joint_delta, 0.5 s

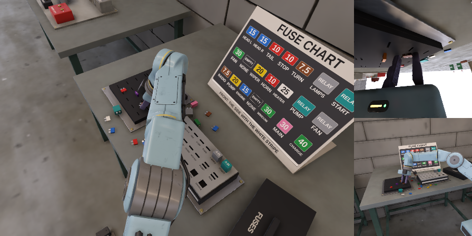R joints -38 50 21 47 -18 97 -113, 455 536 32, -32 34 -88, -73 -69 0, 26. Torso joints 312. Base. Camera 253 67 585, 37 51 -78, 82 -57 2

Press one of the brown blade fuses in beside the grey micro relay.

R499504500495499503499486 B500500500
